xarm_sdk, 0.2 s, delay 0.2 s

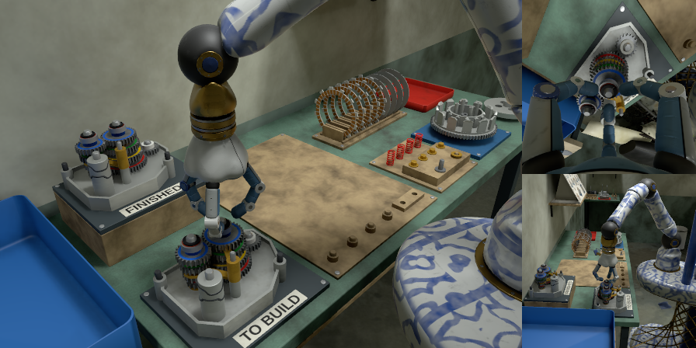R 304 386 116, 1 1 -100, -86 -51 -1, 33, tips 0 -25 132, 21 12 133, -21 12 133. Base. Camera -231 552 528, 79 -34 -51, -42 -91 -3
arm.set_servo_cartesian([304.0, 386.1, 115.6, -179.4, 0.2, -59.0])
arm.set_gripper_position(199)
arm.move_thumb(0.0, -24.8, 132.4)
arm.move_index(21.1, 12.2, 132.7)
arm.move_middle(-21.3, 12.2, 132.8)
base.move(0.0, 0.0, 0.0)

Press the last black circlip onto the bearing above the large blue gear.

arm.set_servo_cartesian([282.4, 403.5, 182.8, -179.4, 0.2, -59.0])
arm.set_gripper_position(300)
arm.move_thumb(0.0, -33.2, 133.4)
arm.move_index(28.5, 16.9, 133.7)
arm.move_middle(-28.7, 16.9, 133.8)
base.move(0.0, 0.1, 0.0)
